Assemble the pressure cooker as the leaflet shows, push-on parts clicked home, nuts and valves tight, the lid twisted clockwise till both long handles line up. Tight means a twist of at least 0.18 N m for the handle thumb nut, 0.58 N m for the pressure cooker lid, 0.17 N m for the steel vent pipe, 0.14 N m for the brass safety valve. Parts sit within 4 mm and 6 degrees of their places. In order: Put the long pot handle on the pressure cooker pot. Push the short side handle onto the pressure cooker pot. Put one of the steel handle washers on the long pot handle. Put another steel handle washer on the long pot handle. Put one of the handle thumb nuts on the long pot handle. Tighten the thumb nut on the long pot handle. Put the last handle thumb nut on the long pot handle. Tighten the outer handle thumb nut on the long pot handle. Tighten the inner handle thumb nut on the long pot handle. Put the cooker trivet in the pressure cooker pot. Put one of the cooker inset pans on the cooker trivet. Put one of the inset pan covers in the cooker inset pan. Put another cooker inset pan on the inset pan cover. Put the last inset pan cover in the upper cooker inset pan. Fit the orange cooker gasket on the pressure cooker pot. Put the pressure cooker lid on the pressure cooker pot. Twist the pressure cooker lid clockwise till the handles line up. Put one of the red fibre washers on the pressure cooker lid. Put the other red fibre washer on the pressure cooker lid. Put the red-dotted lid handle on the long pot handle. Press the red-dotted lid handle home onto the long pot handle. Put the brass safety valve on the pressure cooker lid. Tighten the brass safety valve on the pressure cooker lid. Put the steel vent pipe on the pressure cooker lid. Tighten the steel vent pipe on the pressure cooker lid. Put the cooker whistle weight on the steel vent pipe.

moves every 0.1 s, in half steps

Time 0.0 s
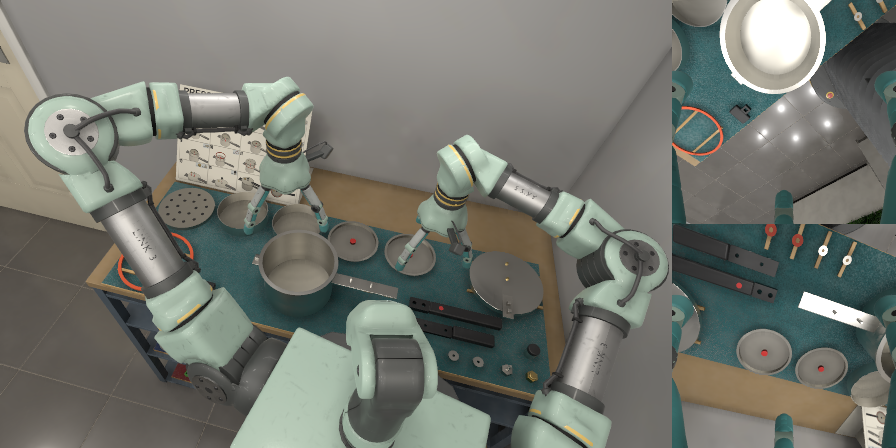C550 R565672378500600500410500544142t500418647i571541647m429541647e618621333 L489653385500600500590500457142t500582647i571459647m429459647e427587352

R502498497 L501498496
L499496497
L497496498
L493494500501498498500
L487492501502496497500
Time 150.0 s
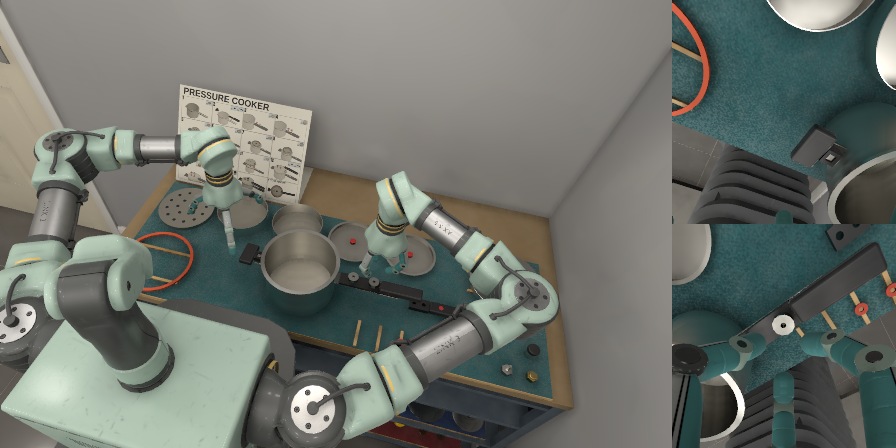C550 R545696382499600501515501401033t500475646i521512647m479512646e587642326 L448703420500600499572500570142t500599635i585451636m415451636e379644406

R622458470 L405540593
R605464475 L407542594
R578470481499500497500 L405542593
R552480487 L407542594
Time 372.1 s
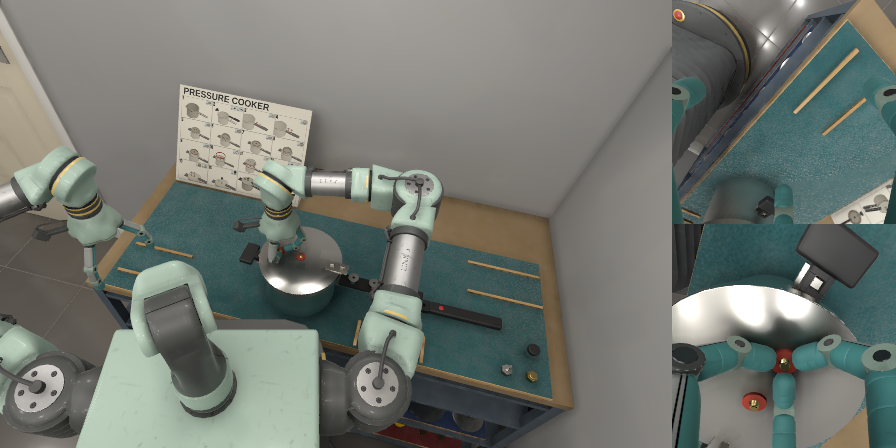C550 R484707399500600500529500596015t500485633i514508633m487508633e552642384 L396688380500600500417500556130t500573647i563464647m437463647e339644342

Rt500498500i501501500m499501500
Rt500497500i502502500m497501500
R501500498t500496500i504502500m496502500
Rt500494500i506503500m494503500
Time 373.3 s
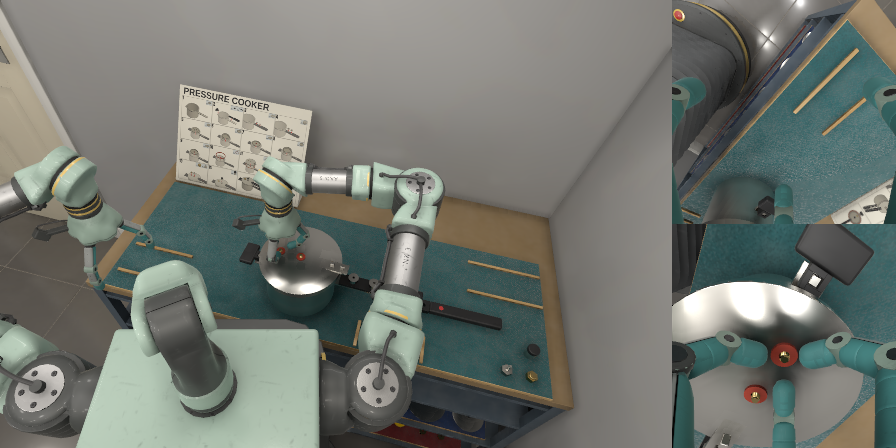C550 R484704399500600500529500596028t500478633i519511632m481511632e552640383 L396688380500600500417500556130t500573647i563464647m437463647e339644342

R501474498
hold
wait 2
Ri501501501m500500501
Rt500493505i506504506m494503506
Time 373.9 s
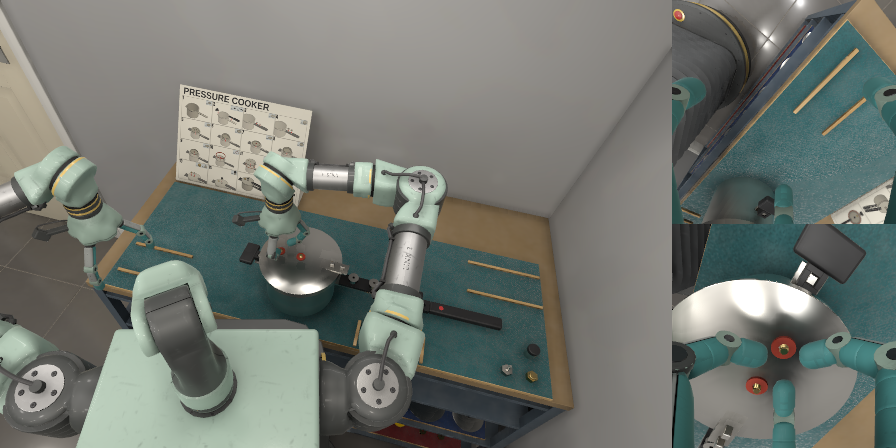C550 R484702399499600500529500596028t500478633i519511632m481511632e553639383 L396688380500600500417500556130t500573647i563464647m437463647e339644342

Rt500477513i522513515m478513515
Rt500458515i537521515m463521515
Rt500451508i543525508m457525508
Rt500464501i533519500m468519500
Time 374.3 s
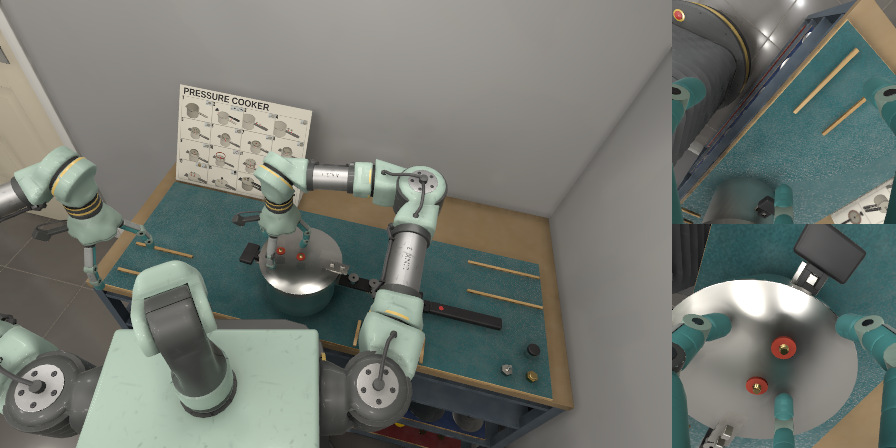C550 R484702399499600500529500596108t500437649i553531649m446531650e553639383 L396688380500600500417500556130t500573647i563464647m437463647e339644342

Rt500481497i518510497
hold
Rm498501499
R502494497t500505500i497498500m503498500 Lt500495500i496502500m503502500
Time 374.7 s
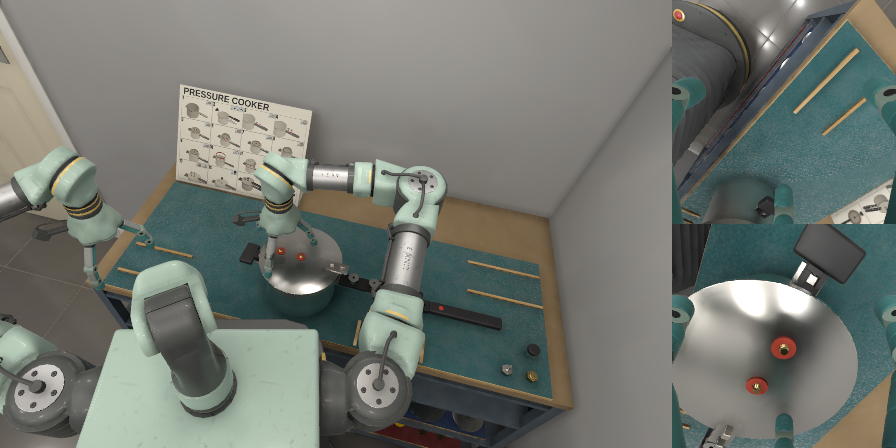C550 R484702399499600500529500596142t500419647i571541647m429541647e553639383 L396688380500600500417500556130t500573647i563464647m437463647e339644342

R505480496500502500500t500516500i490494500m510494500 Lt500487500i490506500m510506500
R512466496500508500500t500513500i490494500 Li490506500m510506500
R540460491500530500500t500509499i491495499m509495499 Lt500492500i490506500m510506500
R570464483500552500500t500504499i491495499m509495499 Lt500496500i490506500m510506500
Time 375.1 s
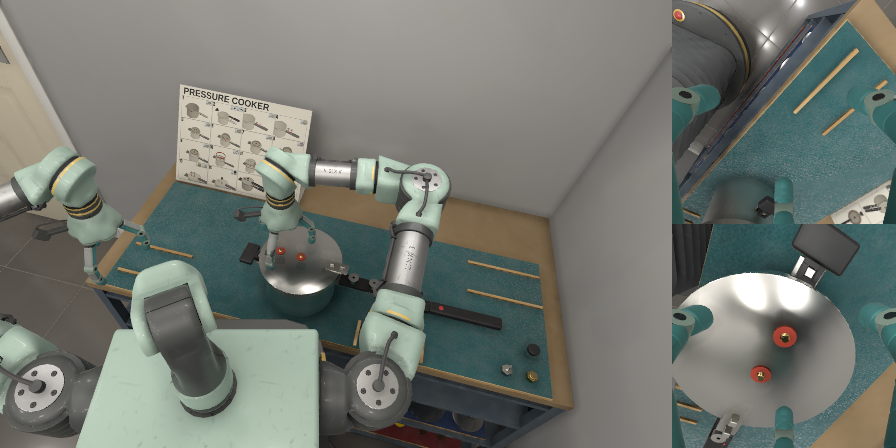C550 R486698399499600500535500594121t500433647i560534647m440535647e555636382 L396688380500600500417500556106t500561647i553470647m447469647e339644342

R598478477500574500500t500504500i490495500m509494500 Lt500497500i490506500m510506500
R612488475500584500500t500504500i489494500m510494500e600518457 Lt500495500i490506500m510506500
R617498474500590500500t500506500i489494500m511494500 Lt500493500i490506500m510506500
R617500474500592500500t500507500i490494500m510494500 Lt500491500i490506500m510506500
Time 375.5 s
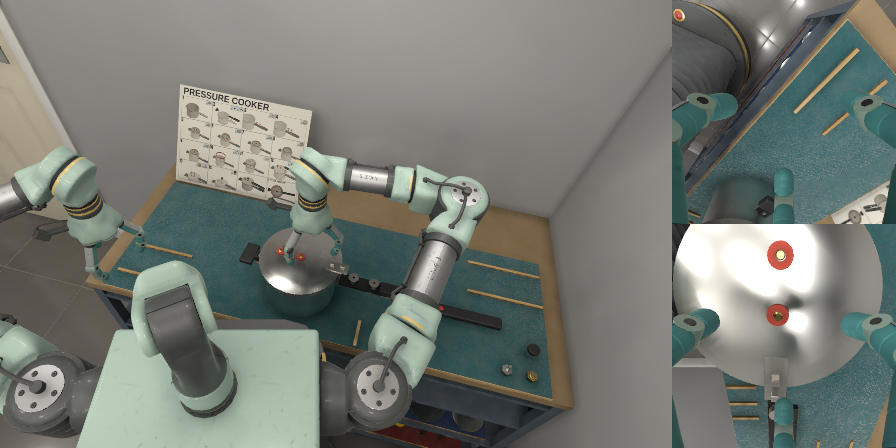C550 R504695395499600501575500567099t500439646i547528646m452528647e572638374 L397688380500600500417500556084t500555647i541477647m459476647e339644343

R617500474498592499500t500508500i490494500m510494500 Lt500491500i490506500m510506500
R617500474498592499500t500508500i496497500m505497500 Lt500491500i490506500m511506500
R617500474497590501500t500509500i496497500m504498500 Lt500488500i489506500m511506500
R617500474500590500500t500509500i497498500m504498500 Lt500488500i489506500m511506500
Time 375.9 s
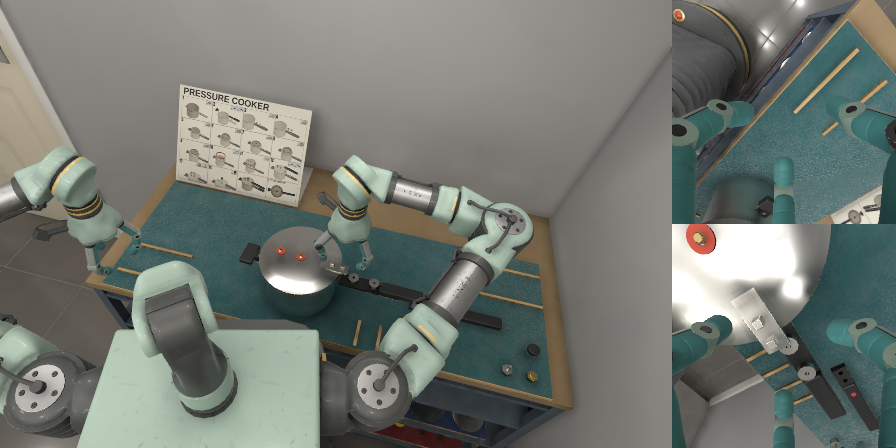C550 R525695390499600500599501516079t500449646i540523647m460523647e589641361 L397688380500600500417500556057t500543647i529483647m471483647e339644342

R617502474500590500500t500502500i499500500m501499500 Lt500488500i489506500m511506500
R617504474500592500500t500510499i485492497m515491497 Lt500487500i489506500m511506500
R616508473498592499500t500503500i498499500m502499500 Lt500487500i490506500m510506500
R615510474498590499500t500502500i499499500m501499500 Lt500487500i495503500m505503500
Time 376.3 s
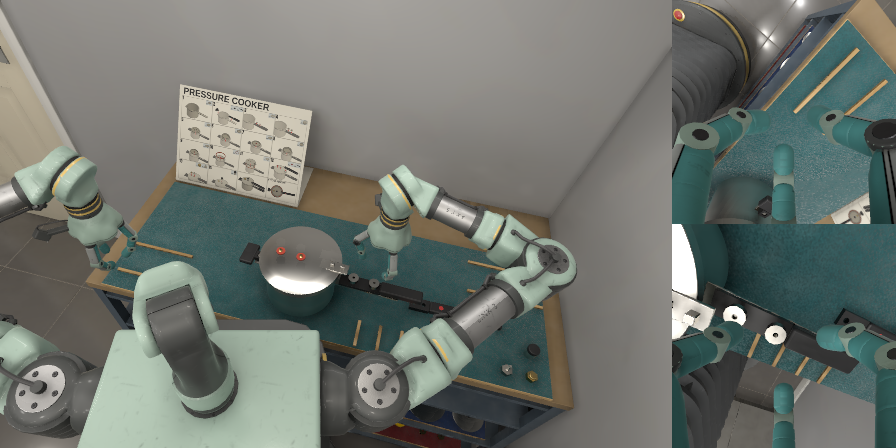C550 R546696386499600501592501460060t500458646i531518645m469518646e603645344 L397688380500600500417500556028t500527647i516490647m483490647e339644342

R615514474498590499500t500500501i506503501m495503501 Lt500487500i496502500m504503500
R616516475500590500500t500501500 Lt500490496i486508493m514508493
R617520474500590500500 Lt500497500i498501500m502501500
R616520473500590500500m499501500 Lt500499500
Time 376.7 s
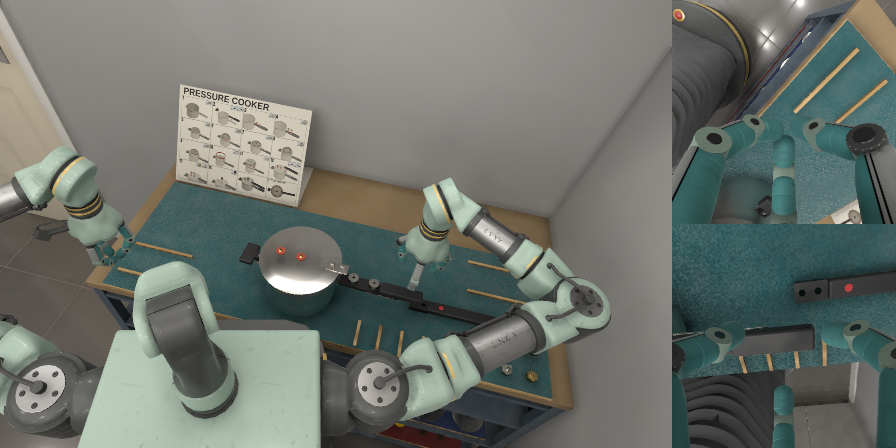C550 R567700381499600500556501417067t500458646i536521646m465520646e612649327 L397688380500600500417500556005t500514645i507496644m493496644e339644343

R615520474498590499500
R615524474498590499500
R611542476498588499500 Lm499499500
R601562477501580498500
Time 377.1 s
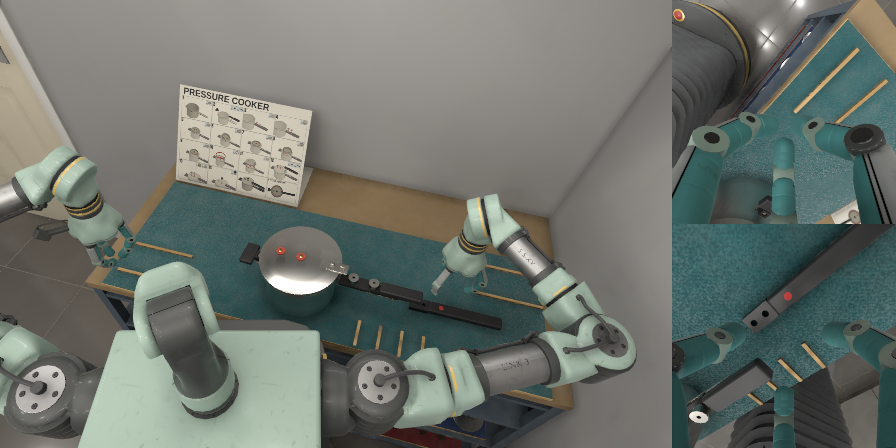C550 R588705377499600500503500400068t500458646i536521646m464521646e616652312 L397688380500600500417500556012t500515646i512493647m488493647e339644343

R573580482501560498500
R545588487501536498500
R519576494
R505554496
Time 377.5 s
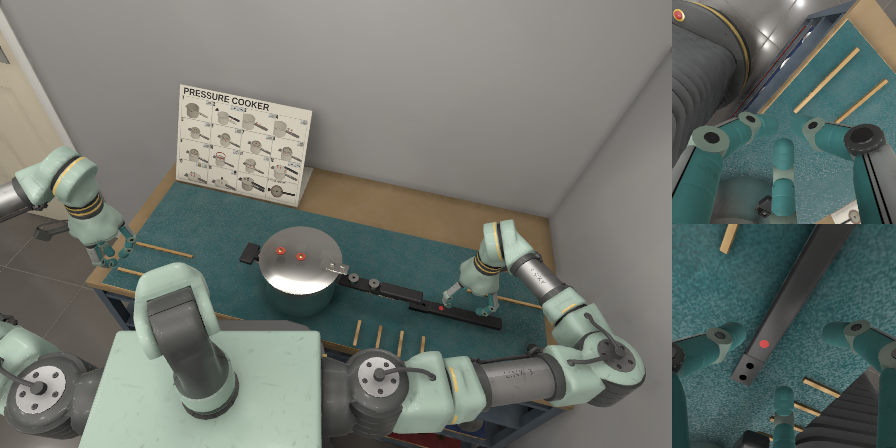C550 R598720374499600500475500403068t500458646i536521646m464521646e616654306 L397688380500600500417500556012t500515646i512493647m488493647e339644343

R498526499
R497510498500500500500
hold
hold
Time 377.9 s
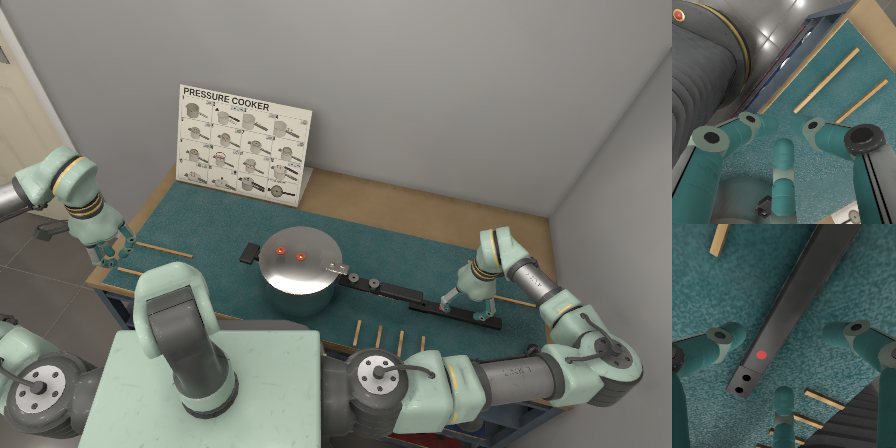C550 R598724374499600500474500403068t500458646i536521646m464521646e616654307 L397688380500600500417500556012t500515646i512493647m488493647e339644343

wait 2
R498496499
R496496499 L497498498
hold
R496496499
hold
R498496499
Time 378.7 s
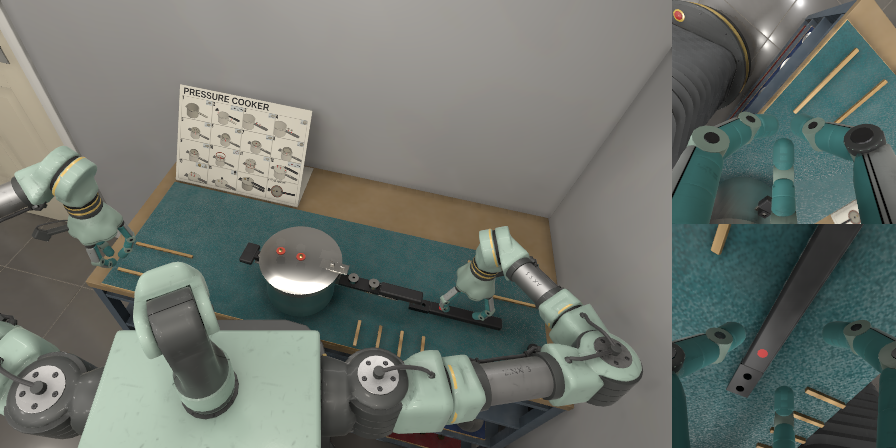C550 R598724374499600500474500403068t500458646i536521646m464521646e616654307 L397688380500600500417500556012t500515646i512493647m488493647e339644342

hold
R499500497t500504500i497498500m503498500
R499512497t500505500i496498500m504498500
R499532494t500501500i499500500m501499500
R499554494501500498500t500509498i488493497m512493497
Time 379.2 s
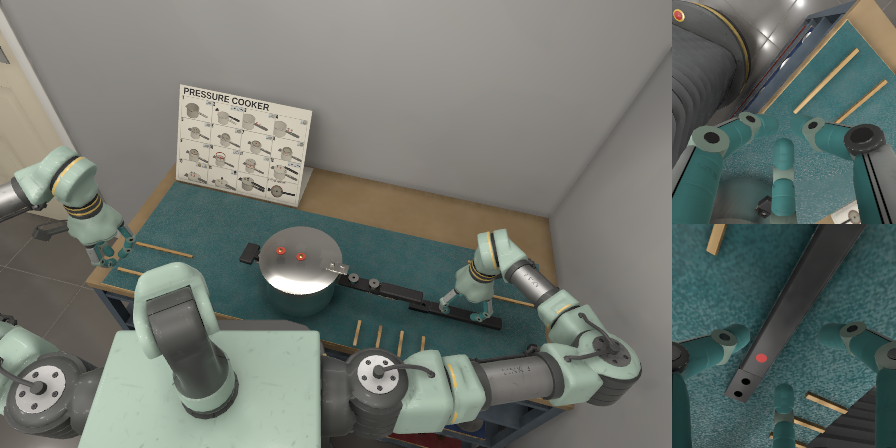C550 R598727374499600500474500403062t500461646i534519646m467519646e616654307 L397688380500600500417500556012t500515646i512493647m488493647e339644342

R499566494t500501500i498499500m501499500
R499560497t500509498i489494497m511494497
R498544499t500497501i504502501m496502501
R498522499i504502501
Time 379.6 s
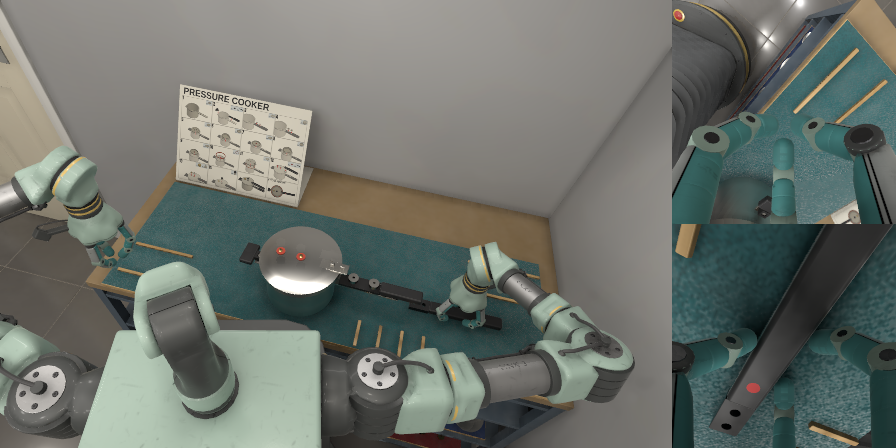C550 R598737374500600500474500403049t500466646i528516645m473516645e616656309 L397688380500600500417500556012t500515646i512493647m488493647e339644342

hold
R499498497m497502501
hold
hold
Rt500505500i496498500m504498500
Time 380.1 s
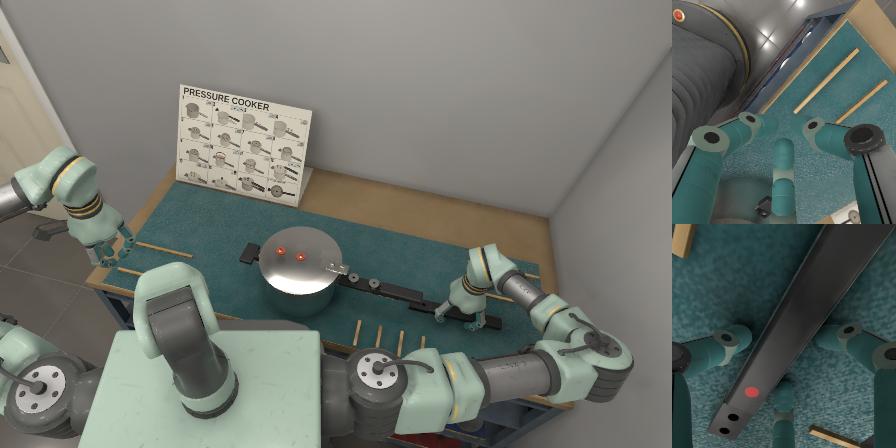C550 R598738374500600500474500403057t500463646i532518646m469518646e616656309 L397688380500600500417500556012t500515646i512493647m488493647e339644342

hold
hold
Rt500504500i496498500m504498500
Rt500505500m504498500
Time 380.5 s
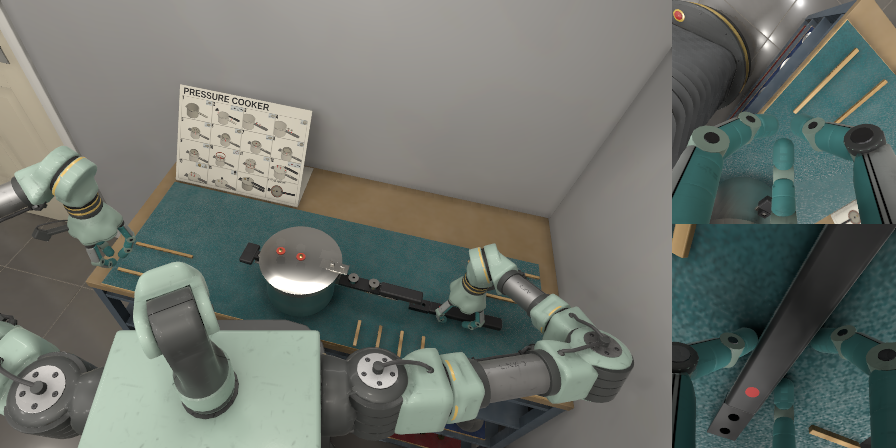C550 R598738374500600500474500403047t500469646i527516646m473516646e616656309 L397688380500600500417500556012t500515646i512493647m488493647e339644342

Ri497498500m504498500
Rt500499500i497498500m504498500
Ri496497500m499500500
Rm499500500
Rt500507498i496497498m506496498
Rt500516495i487492494m517490493
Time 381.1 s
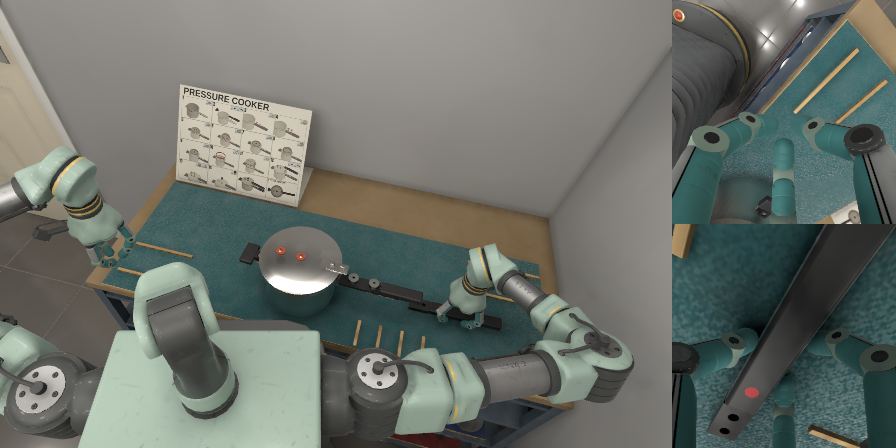C550 R598738374500600500474500403041t500470646i523514646m476514646e616656309 L397688380500600500417500556012t500515646i512493647m488493647e339644342

Rt500523491i478486488m525485487
Rt500523490i478485487m522485487
Rt500524490i482485489m517485489
Rt500525489i490486492m510486493
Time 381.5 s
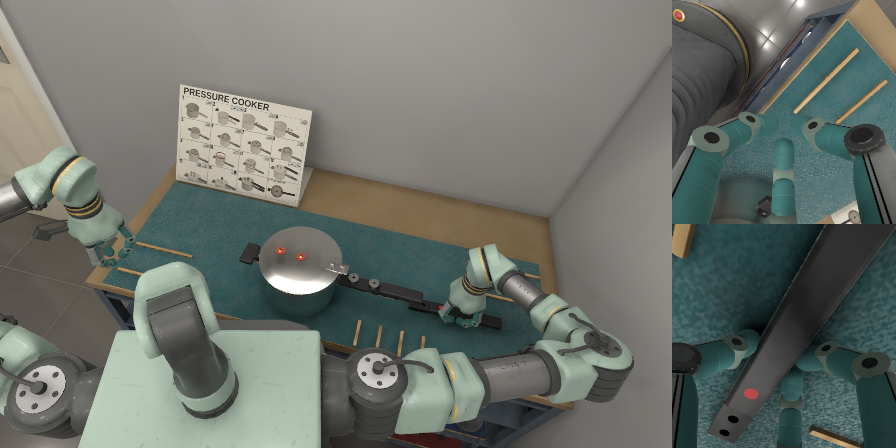C550 R598738374500600500474500403024t500471646i509513641m491513641e616656309 L397688380500600500417500556012t500515646i512493647m488493647e339644342

Rt500524490i493486494m507485494
Ri495485495m505485495
hold
R498492499i495484494m505483494 L506500502
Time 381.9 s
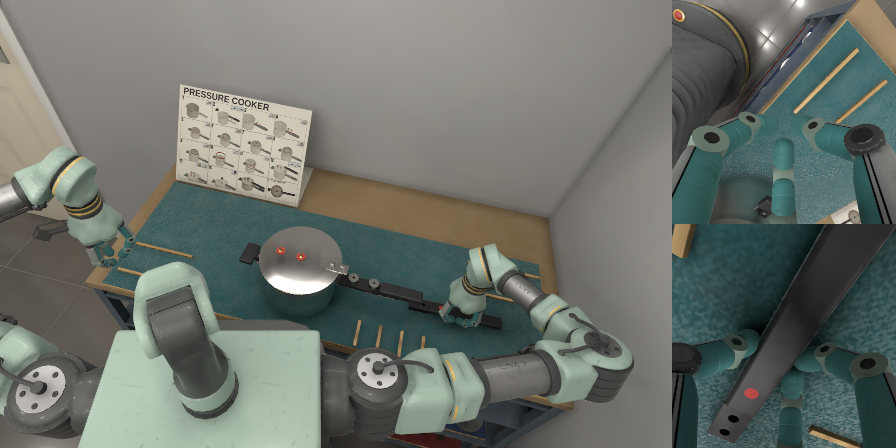C550 R598738374500600500474500403024t500471646i509513642m492513641e616656309 L397688380500600500417500556012t500515646i512493647m488493647e339644342

R498484499 L522502507500496500500
R500468500i496483494m504483494 L548506518500494500500
R502450501 L577510529500490500500
R502432504t500525489i497483494m503482494 L603514537500486500500
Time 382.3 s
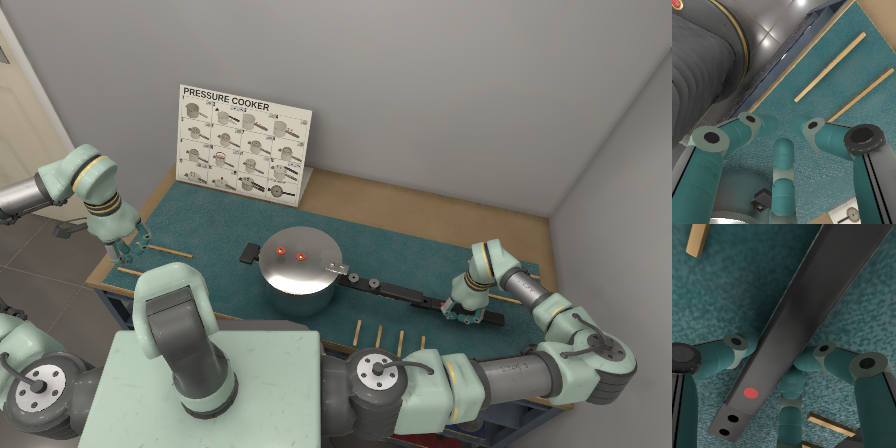C550 R598732374500600500474500403024t500470647i509512642m492512641e616656308 L406689384500600500415500553012t500515646i512493647m488493647e344645350

R503418507 L622516545500482500500
R502408504i498483495m501482495 L631516549500482500500
R502402501 L635516551501482498500
R494398498i499483495 L636516549501482498500
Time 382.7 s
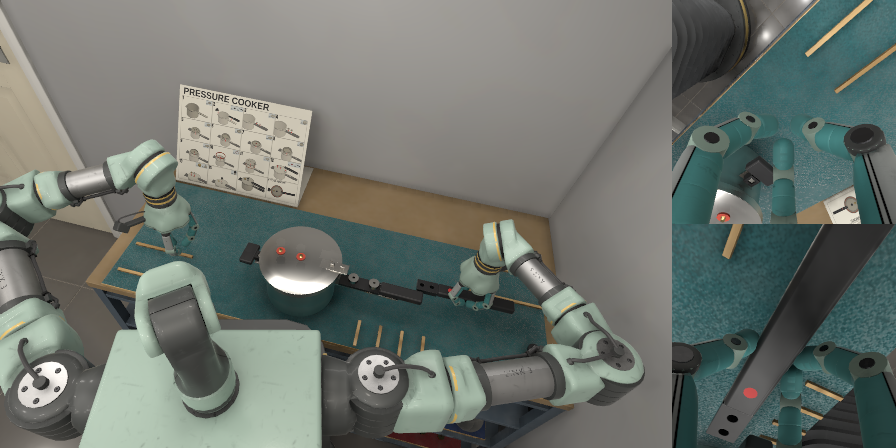C550 R599717375500600501474501403024t500470647i509512642m492512641e616653307 L430693393500600500410500543012t500515646i512493647m488493647e362647368

R481396496 L634516548501480498500
R452406496i500482495m500482495 L634518548503482499500
R413428496500502500500 L633520550503482499500
R382450495498504499500i501482496m499482496e489488558 L616532543501484498500e587510533
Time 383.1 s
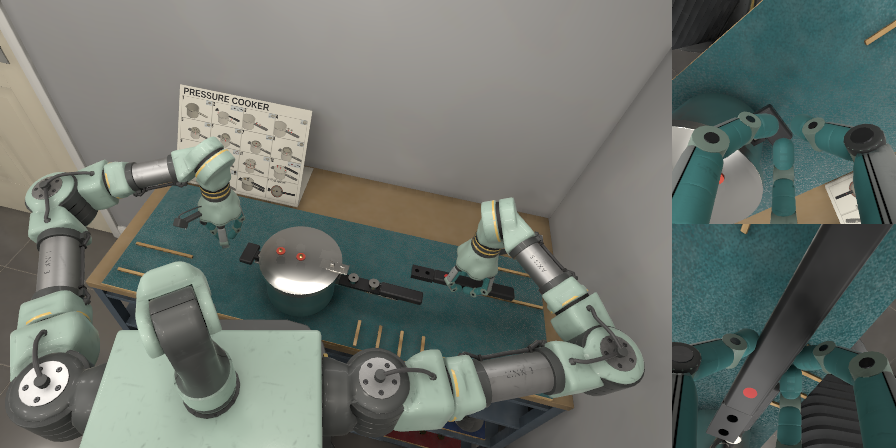C550 R589702375500600501474501403024t500470647i509511642m492512642e616652309 L454696402499600500405499532012t500515646i512493647m488493647e385649381

R365462495e485486572 L582554532501488498500e585538529
R362466493500504500500t500527488i502482496m498481496e480484583 L545566516
R360468492e475488590 L518564505
R360468492500504500500e467488601 L502538501501498498500
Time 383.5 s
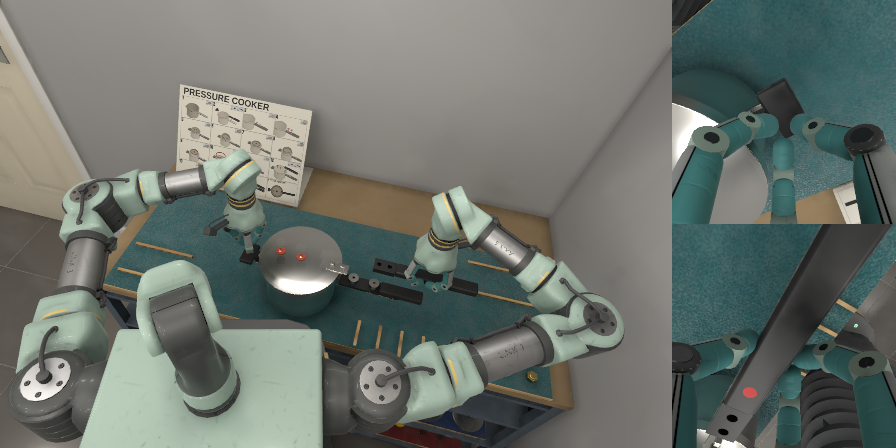C550 R565696374501600501472501404024t500469647i510511642m491511642e613649322 L463707405500600500404500528012t500515646i512493647m488493647e396656384

R362470493499504502500e455486612 L497516498
R372482492499504502500
R390494495
R421510495
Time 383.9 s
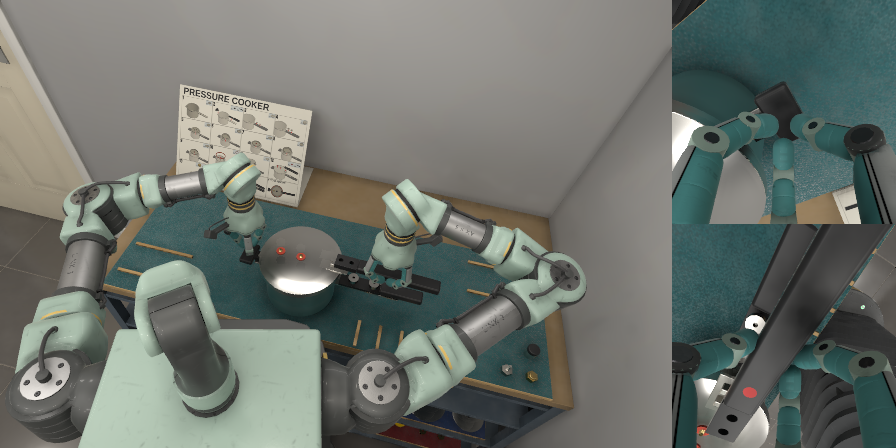C550 R543694374501600500470501405024t500469647i510511642m491511642e605647341 L463709405500600500404500528012t500515646i512493647m488493647e396658384

R456522497
R483524496 L499498497
hold
hold
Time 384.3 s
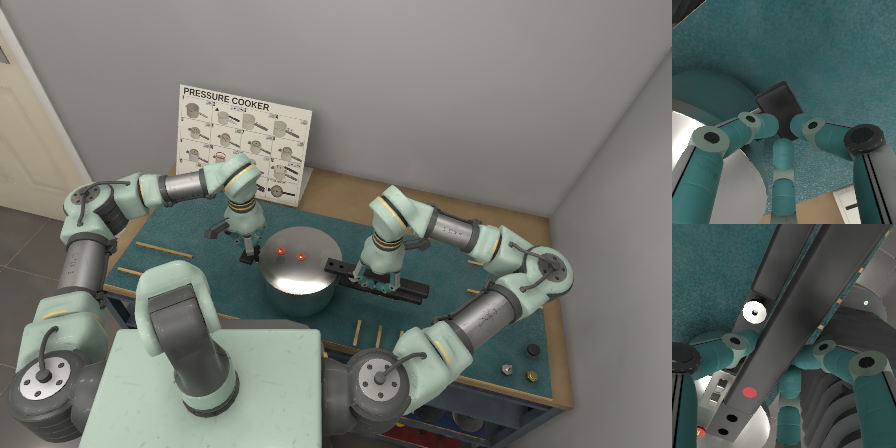C550 R540697374500600500470500405024t500469647i510511642m491511642e603650346 L463709405500600500404500528012t500515646i512493647m488493647e396658384

hold
hold
hold
R502500511504502498500
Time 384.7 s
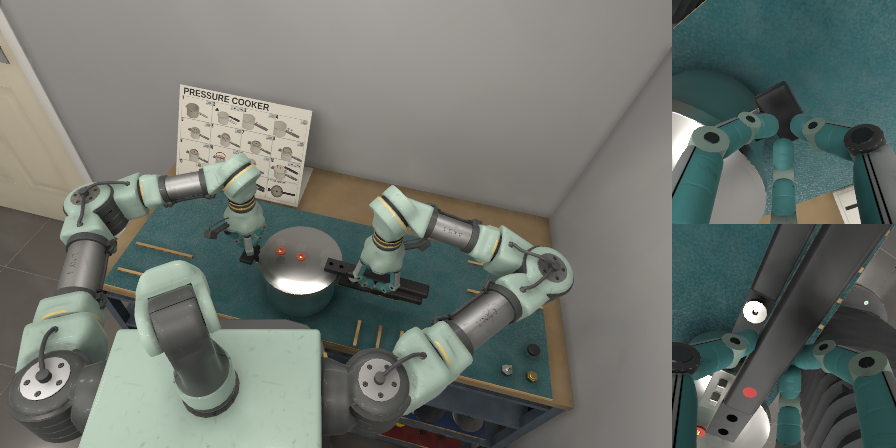C550 R539697374500600500470500405024t500469647i510511642m491511642e603650346 L463709405500600500404500528012t500515646i512493647m488493647e396658384

R507502522509502497500
R508506527511502495500
R505508521509500497500
R502506511
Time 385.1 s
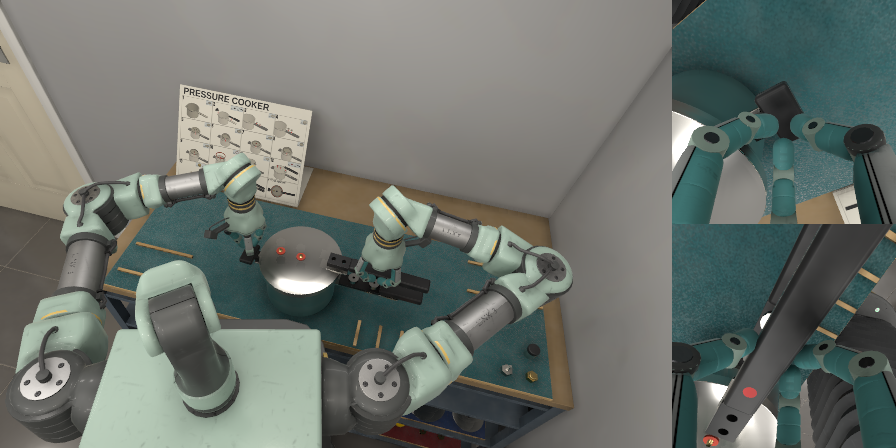C550 R541699378502600506469506405024t500469647i510511642m491511642e603650346 L463709405500600500404500528012t500515646i512493647m488493647e396658384

R499502504
R498498499
hold
hold
Rt500528487i503482496m498482496
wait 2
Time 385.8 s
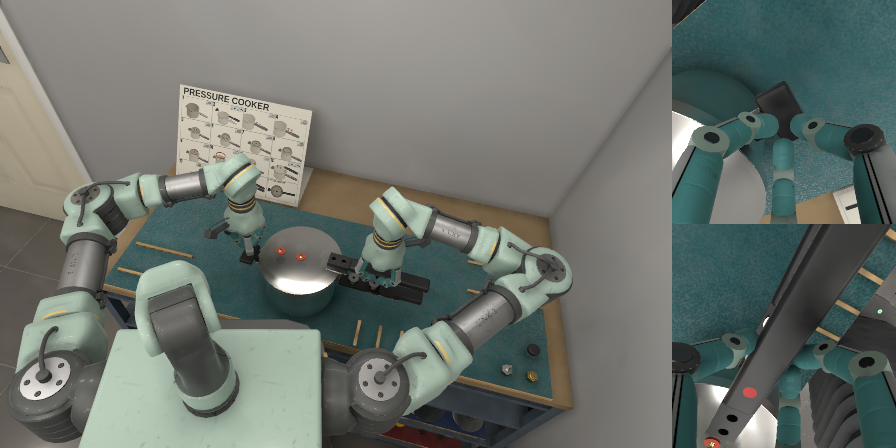C550 R541700379502600506469507405024t500469647i510511642m491511642e603650346 L463709405500600500404500528012t500515646i512493647m488493647e396658384

hold
R497500498498500499500
R497504498
R498504496
R499504497
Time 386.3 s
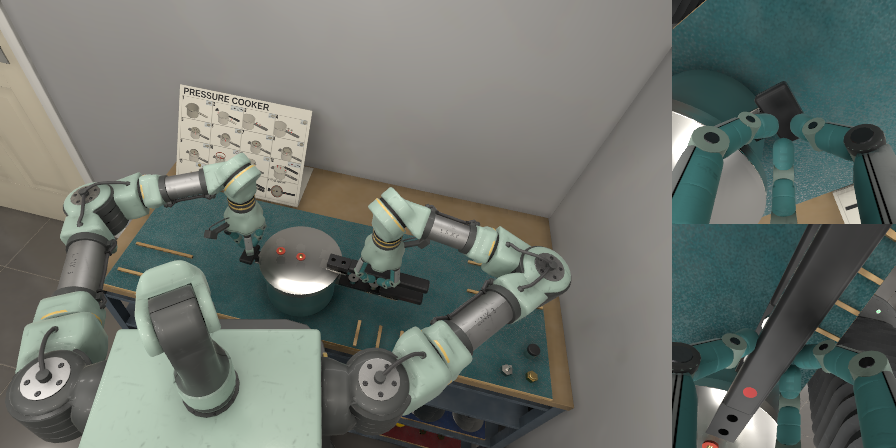C550 R541701379503600505469506405024t500469647i510511642m491511642e602651346 L463709405500600500404500528012t500515646i512493647m488493647e396658384

R499500497
R498498499
R496496499
hold
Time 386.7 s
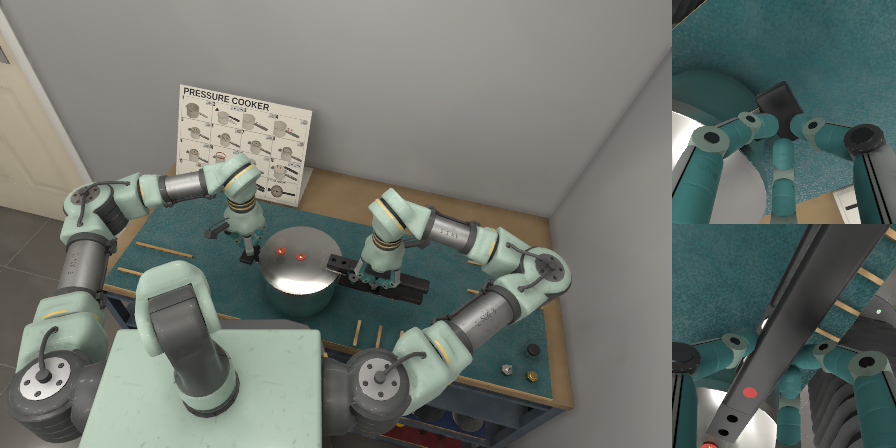C550 R541701379503600506469506405024t500469647i510511642m491511642e602651346 L463709405500600500404500528012t500515646i512493647m488493647e396658384

R494498498499500497500
hold
R496496495
R499496494
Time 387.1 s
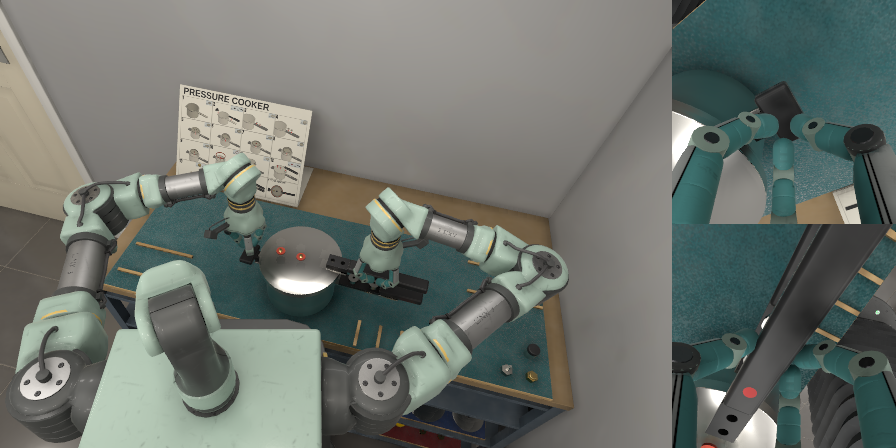C550 R541701379504600505469506405024t500469647i510511642m491511642e602651347 L463709405500600500404500528012t500515646i512493647m488493647e396658384

hold
R501496496
R501496498
hold
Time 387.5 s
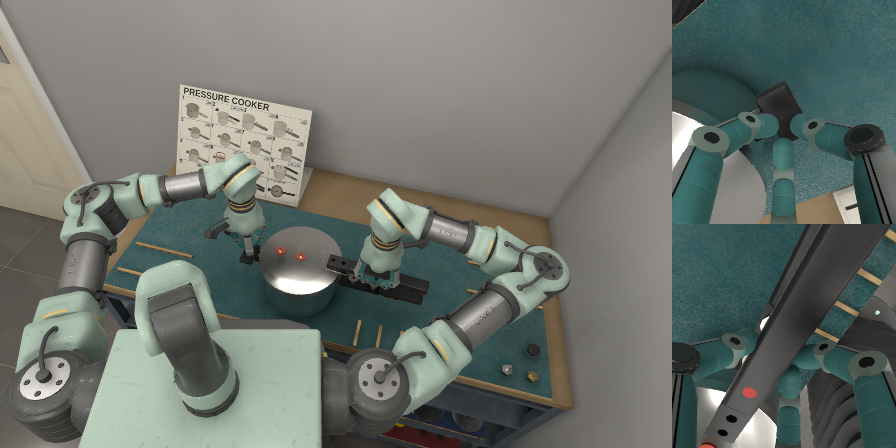C550 R541701378504600505469506405024t500469647i510511642m491511642e602651347 L463709405500600500404500528012t500515646i512493647m488493647e396658384

R500498500
R498500499
R497502498
hold
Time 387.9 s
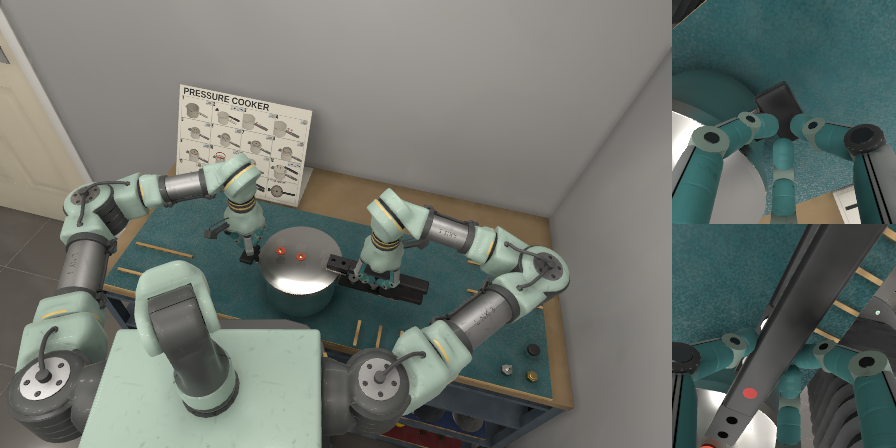C550 R541701379504600505469506405024t500469647i510511642m491511642e602651347 L463709405500600500404500528012t500515646i512493647m488493647e396658384

R497500498499500497500
R497500498
R498502499
R499502497
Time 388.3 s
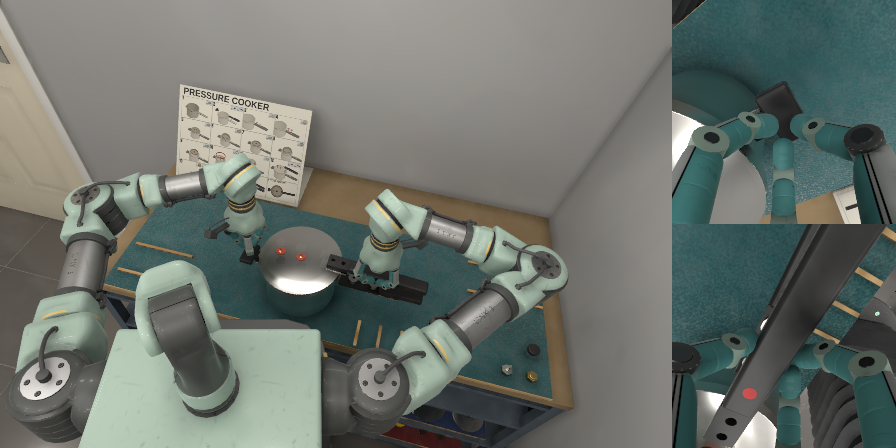C550 R541702379505600505469506405024t500469647i510511643m491511642e602651348 L463709405500600500404500528012t500515646i512493647m488493647e396658384

R499502497
hold
R498500496
R497500498
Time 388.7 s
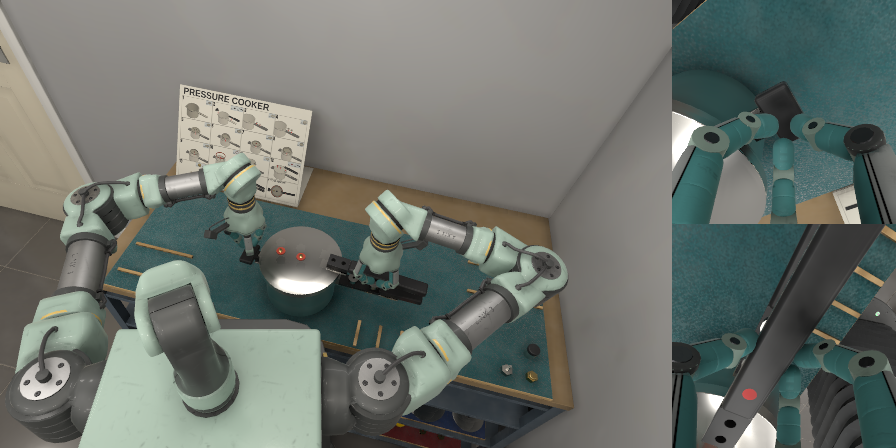C550 R541702379504600505469506405024t500469647i510511643m491511642e602651347 L463709405500600500404500528012t500515646i512493647m488493647e396658384

R498502496500500500500
hold
R499500497
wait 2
R499494497500500500500
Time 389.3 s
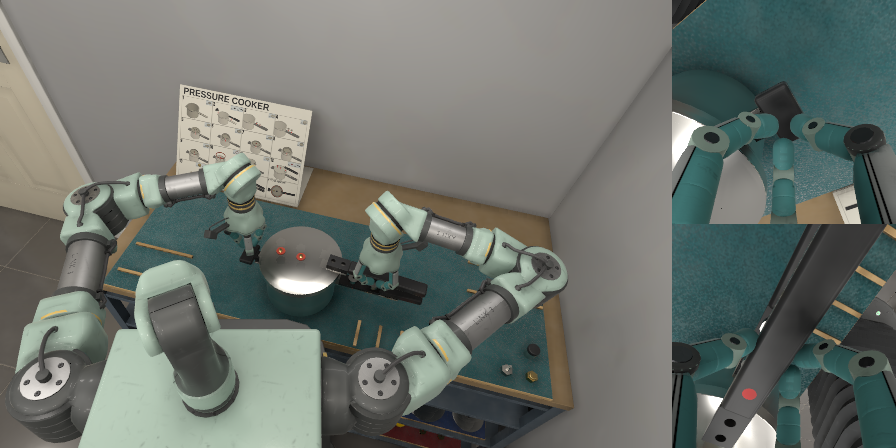C550 R541703379504600505469506405024t500469647i510511643m491511642e602652347 L463709405500600500404500528012t500515646i512493647m488493647e396658384

R499490497501500503500
R499486497
R499486497500500500500
R497490498499500497500
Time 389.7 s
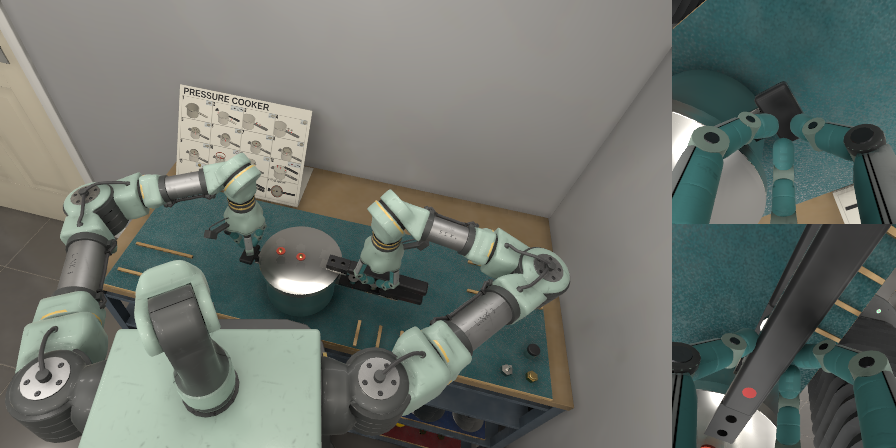C550 R541702379503600505469506405024t500469647i510511642m490511642e602651346 L463709405500600500404500528012t500515646i512493647m488493647e396658384

hold
R497498498499500497500
R498500499t500525490i488488491m511488491
R499502497
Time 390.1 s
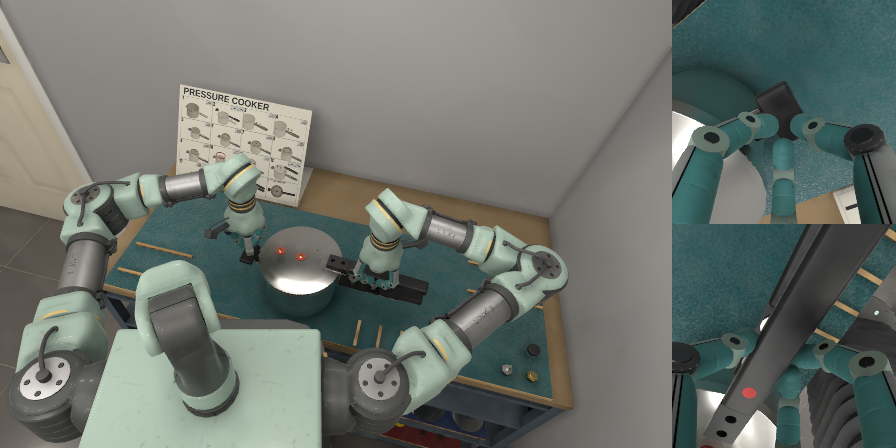C550 R541702379504600505469506405024t500469647i510511642m491511642e602651348 L463709405500600500404500528012t500515646i512493647m488493647e396658384

hold
R499500497
R499500497
R498500496
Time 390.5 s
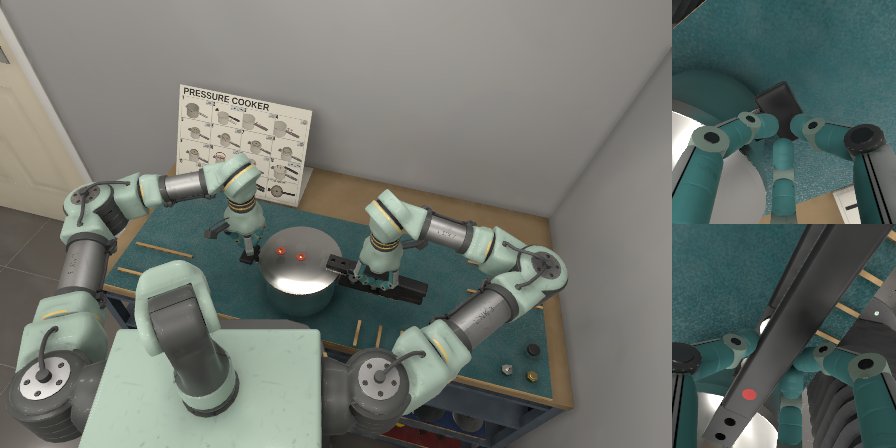C550 R541702379504600505469506405023t500470647i508512642m493512641e602651347 L463709405500600500404500528012t500515646i512493647m488493647e396658384

R497500498
R498500496
R499502497
Ri492486492m508486493
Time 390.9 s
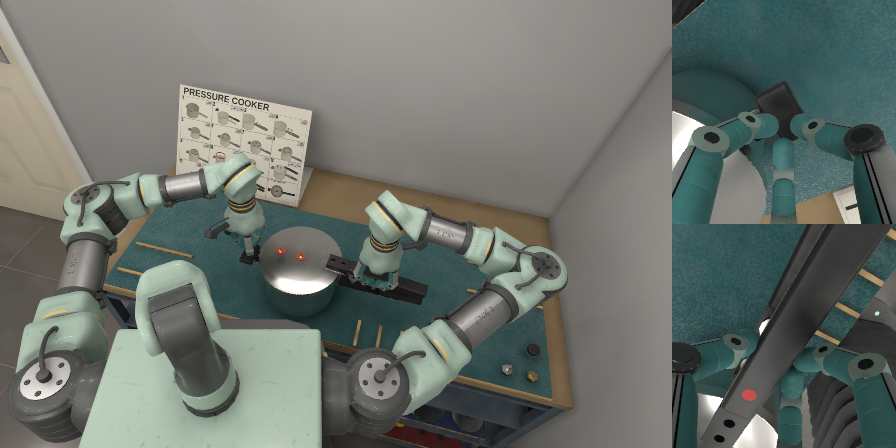C550 R541703379504600505469506405023t500470647i508512642m493512641e602652347 L463709405500600500404500528012t500515646i512493647m488493647e396658384

hold
hold
R499492497502500501500
R499488497501500503500
R499486497
